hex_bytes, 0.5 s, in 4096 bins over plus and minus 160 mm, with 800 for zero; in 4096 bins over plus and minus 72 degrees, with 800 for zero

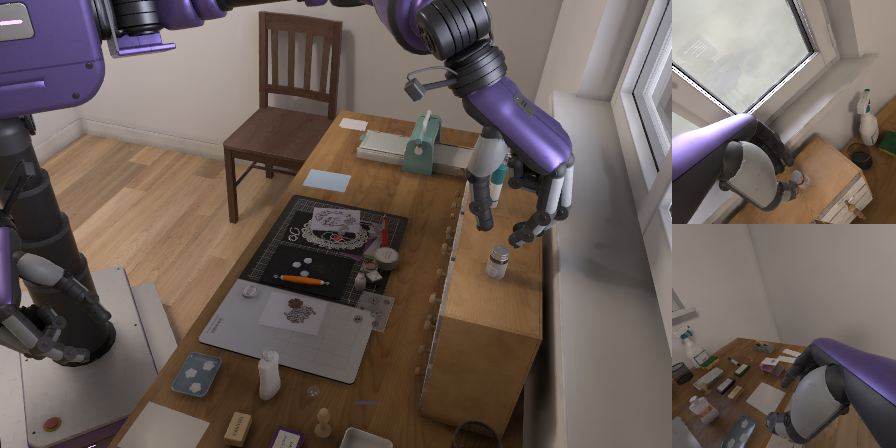R -423 764 649, 73 68 -2, -6 4 -100, 37, tips 27 38 218, 26 126 219, 11 76 130, -17 70 116, -37 68 104. L 300 540 712, -1 100 0, -89 0 45, 30, tips 26 -54 218, 42 -110 219, 11 -110 219, -17 -70 116, -37 -68 104. Camera 1684, 2 61 79, 100 -4 0

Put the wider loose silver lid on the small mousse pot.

800800800800800800C8080080080080080080080080080080080080080080080081EC187EB7FF7FC7ABD24800800800800800800800800800800800800800800800
